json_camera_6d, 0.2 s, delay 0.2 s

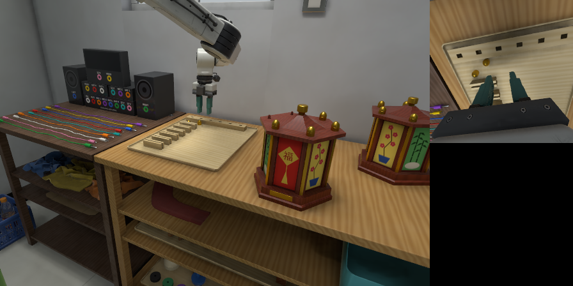R -47 -144 1187, -3 92 38, 90 19 -38, 36. Base. Camera 415, 3 -92 -39
{"arm": {"position": [-0.047, -0.144, 1.187], "rotation": [0.426, -0.337, 0.840, 0.904, 0.189, -0.383], "gripper": 0.036}, "base": [0.000, 0.000, 0.000]}

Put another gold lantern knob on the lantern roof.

{"arm": {"position": [-0.072, -0.144, 1.224], "rotation": [0.434, -0.339, 0.835, 0.901, 0.186, -0.393], "gripper": 0.036}, "base": [0.000, 0.000, 0.000]}
